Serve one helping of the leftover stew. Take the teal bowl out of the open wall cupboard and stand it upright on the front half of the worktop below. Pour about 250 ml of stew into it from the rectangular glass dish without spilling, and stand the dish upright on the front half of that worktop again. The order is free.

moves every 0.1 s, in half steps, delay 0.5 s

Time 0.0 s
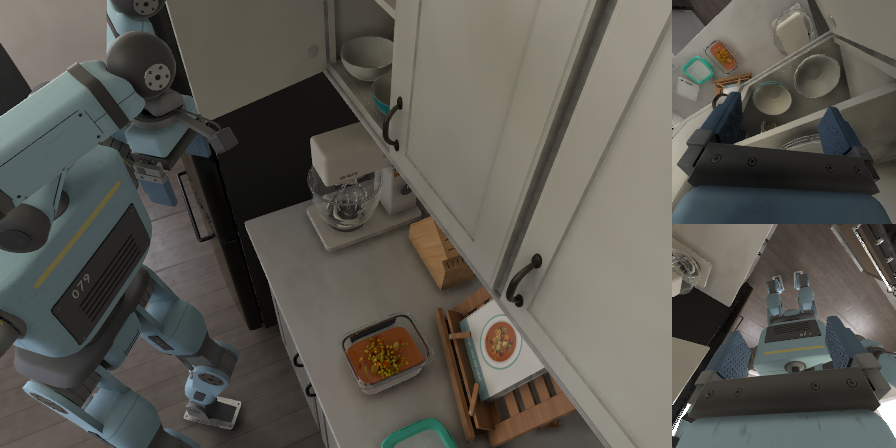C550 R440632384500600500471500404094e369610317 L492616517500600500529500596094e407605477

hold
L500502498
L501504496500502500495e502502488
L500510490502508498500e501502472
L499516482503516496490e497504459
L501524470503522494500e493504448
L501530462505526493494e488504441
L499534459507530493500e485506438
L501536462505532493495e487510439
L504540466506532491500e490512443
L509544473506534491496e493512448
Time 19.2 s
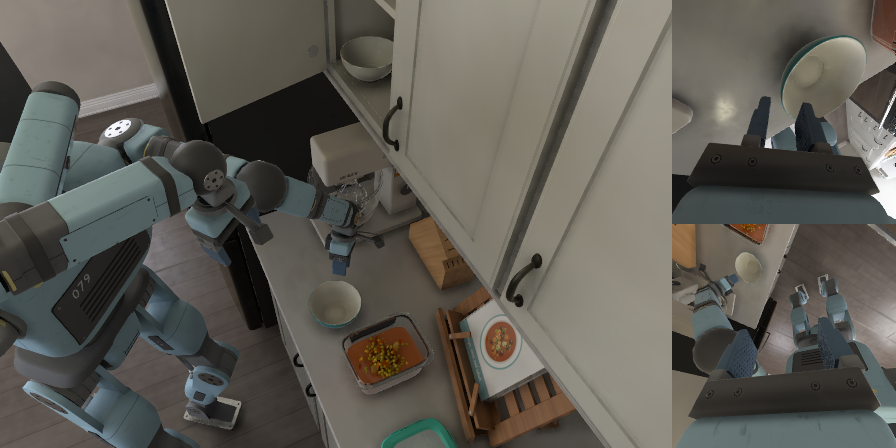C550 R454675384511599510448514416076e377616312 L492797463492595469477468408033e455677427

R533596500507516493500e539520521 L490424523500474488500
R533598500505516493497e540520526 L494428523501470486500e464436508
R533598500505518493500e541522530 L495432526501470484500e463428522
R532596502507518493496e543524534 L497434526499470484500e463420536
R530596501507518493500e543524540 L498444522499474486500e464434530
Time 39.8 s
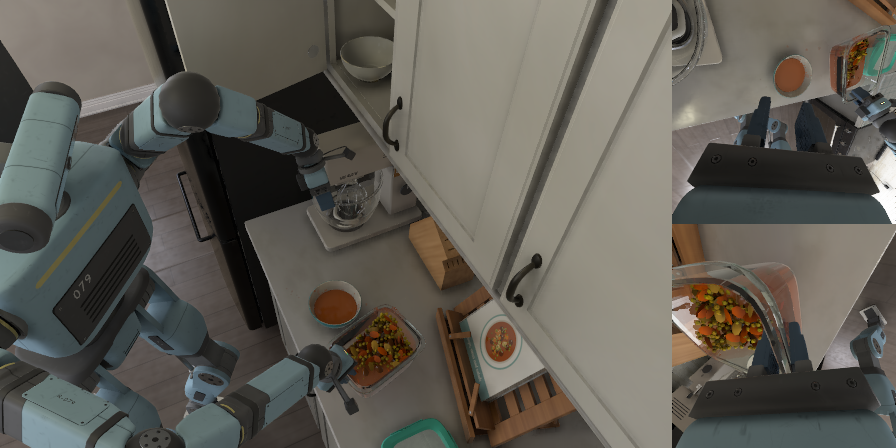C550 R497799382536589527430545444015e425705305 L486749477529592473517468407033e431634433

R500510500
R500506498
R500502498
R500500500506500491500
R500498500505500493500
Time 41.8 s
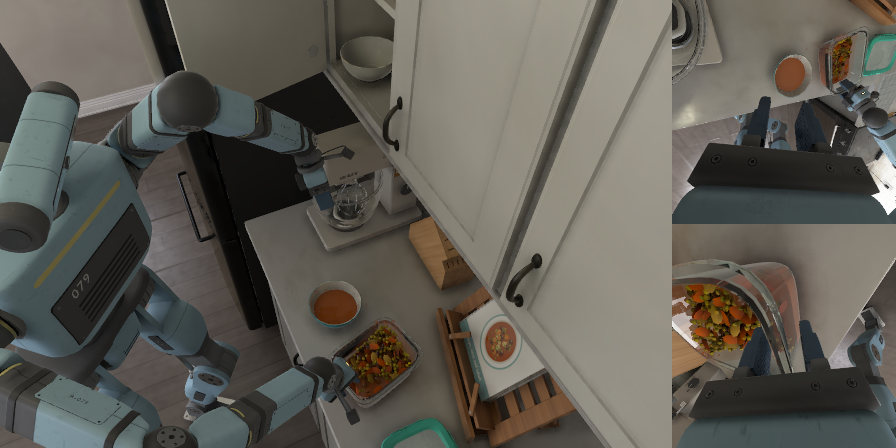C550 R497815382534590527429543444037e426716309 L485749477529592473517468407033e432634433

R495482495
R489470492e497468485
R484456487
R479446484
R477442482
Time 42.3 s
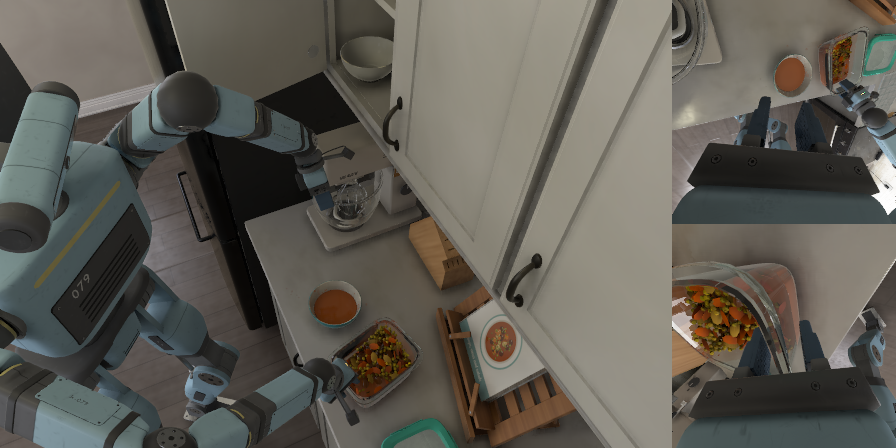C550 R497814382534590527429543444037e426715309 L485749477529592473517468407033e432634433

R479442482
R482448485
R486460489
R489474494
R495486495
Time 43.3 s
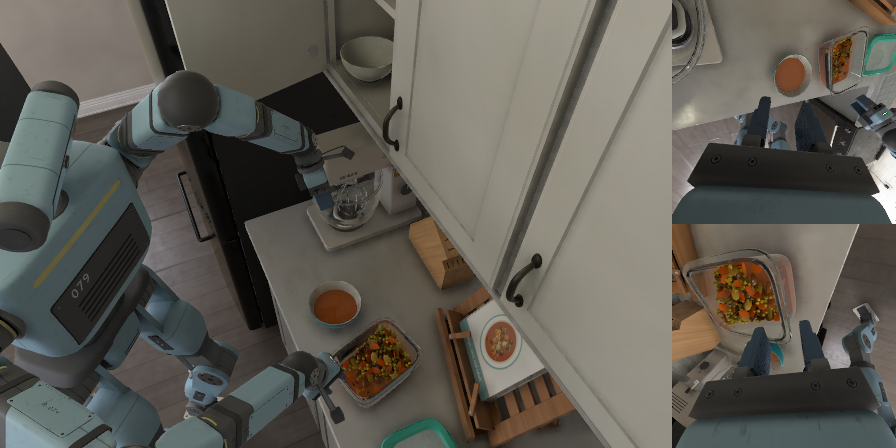C550 R489792375534590527429543444037e421697296 L485749477529592473517468407033e432634433

hold
hold
hold
hold
hold
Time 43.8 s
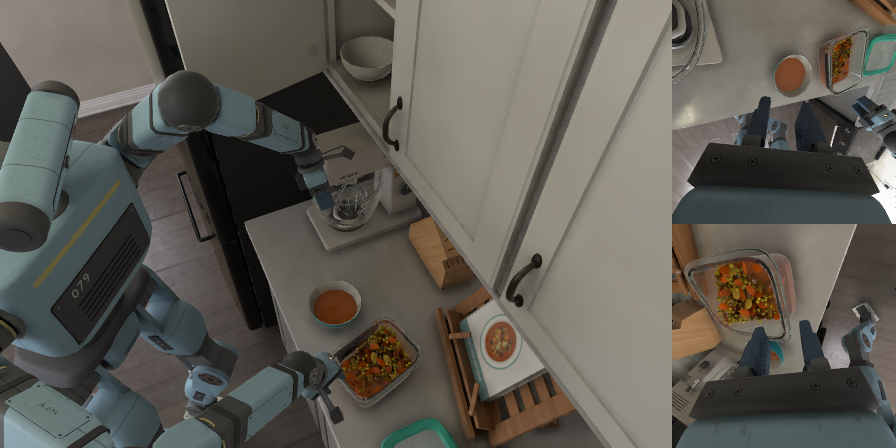C550 R489792375534590527429543444037e421697296 L485749477529592473517468407033e432634433

hold
hold
hold
hold
hold
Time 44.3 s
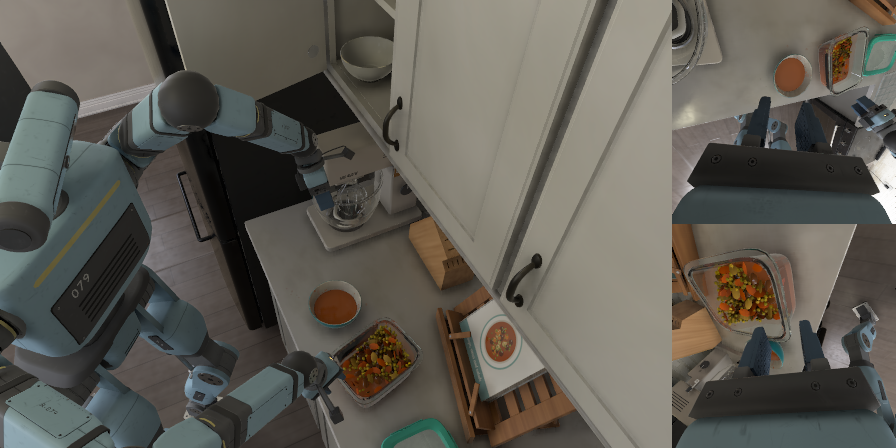C550 R489792375534590527429543444037e421697296 L485749477529592473517468407033e432634433

hold
hold
hold
hold
hold
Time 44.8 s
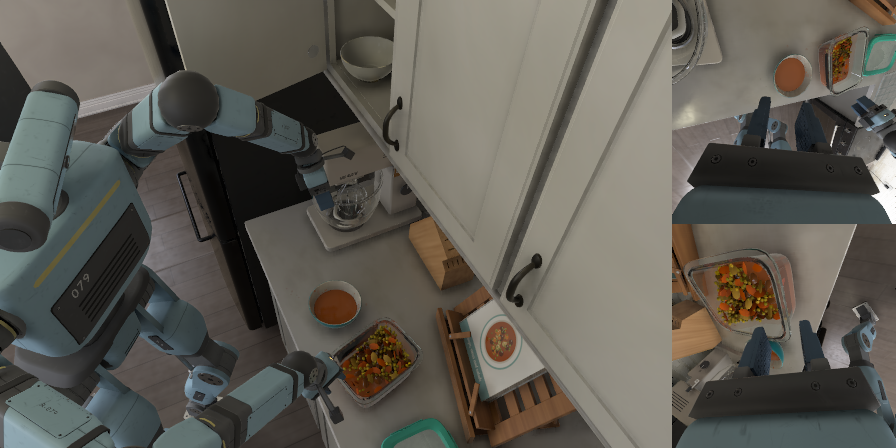C550 R489792375534590527429543444037e421697296 L485749477529592473517468407033e432634433

hold
hold
hold
hold
hold
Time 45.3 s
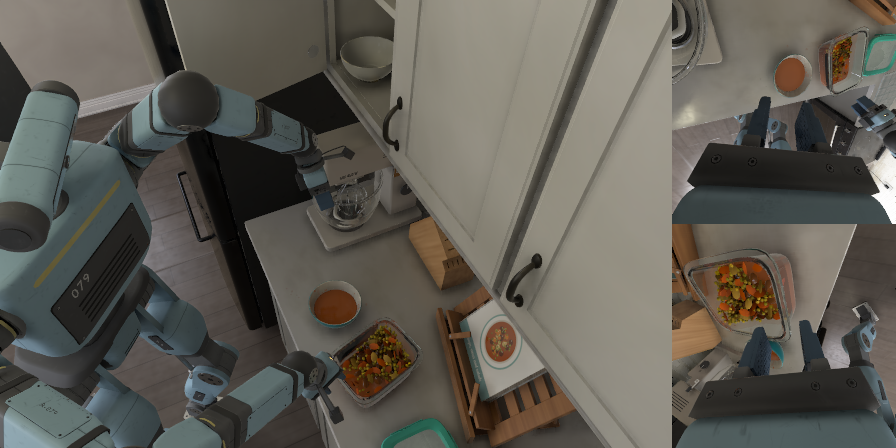C550 R489792375534590527429543444037e421697296 L485749477529592473517468407033e432634433

done
